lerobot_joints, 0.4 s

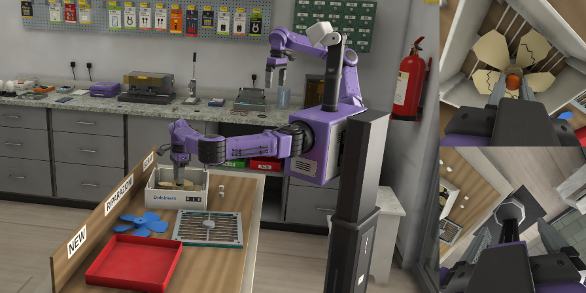R joints 154 34 65 94 96 128 -172, 408 -119 450, 0 0 -100, 0 -100 0, 94. L joints 91 70 84 101 -59 -103 -51, 506 379 93, 0 0 -100, -91 41 0, 28. Torso joints 720. Base. Camera -708 1564 787, 62 -73 -31, -75 -66 5
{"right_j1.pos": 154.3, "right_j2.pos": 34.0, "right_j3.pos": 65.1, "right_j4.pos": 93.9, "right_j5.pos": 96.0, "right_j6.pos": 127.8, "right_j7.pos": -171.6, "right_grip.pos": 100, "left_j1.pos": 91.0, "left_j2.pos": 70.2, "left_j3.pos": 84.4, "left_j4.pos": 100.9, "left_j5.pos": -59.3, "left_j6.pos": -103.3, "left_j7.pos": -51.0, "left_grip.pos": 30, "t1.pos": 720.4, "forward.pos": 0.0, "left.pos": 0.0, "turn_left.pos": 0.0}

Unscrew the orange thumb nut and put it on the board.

{"right_j1.pos": 154.3, "right_j2.pos": 34.2, "right_j3.pos": 65.1, "right_j4.pos": 94.1, "right_j5.pos": 96.1, "right_j6.pos": 127.7, "right_j7.pos": -171.5, "right_grip.pos": 100, "left_j1.pos": 95.2, "left_j2.pos": 70.4, "left_j3.pos": 79.6, "left_j4.pos": 101.3, "left_j5.pos": -58.9, "left_j6.pos": -101.2, "left_j7.pos": 2.4, "left_grip.pos": 1, "t1.pos": 720.9, "forward.pos": 0.0, "left.pos": 0.0, "turn_left.pos": 0.0}
